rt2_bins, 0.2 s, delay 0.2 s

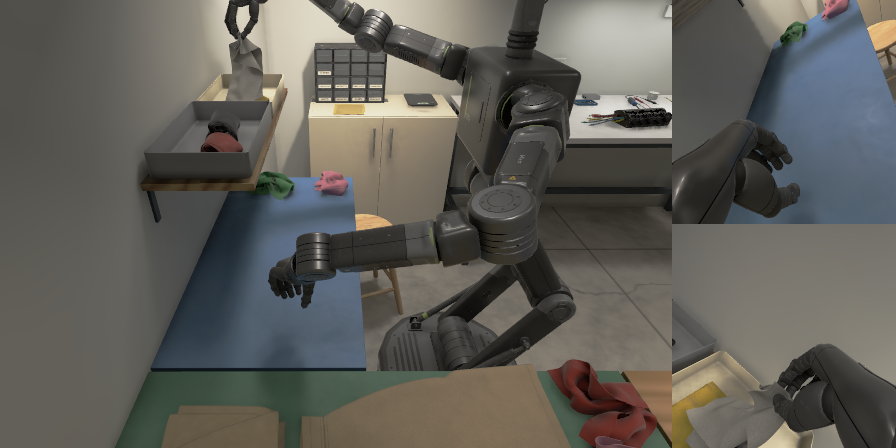R 693 -261 1338, 20 18 -96, 94 25 24, 1, tips 17 43 121, 21 59 125, 4 58 125, -13 55 122, -27 57 110. L 505 364 912, 2 -4 -100, -50 86 -5, 25, tips 15 -27 124, 21 -66 126, 4 -67 125, -13 -67 122, -27 -69 109. Base. Camera 430 1033 1538, -1 -84 -55, -100 1 0

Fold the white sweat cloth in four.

0 128 116 126 127 127 127 255 128 128 128 128 128 128 128 128 128 128 128 128 128 128 128 128 128 128 128 128 128 189 128 128 128 128 128 128 128 128 128 128 128 128 128 128 128 128 128 128
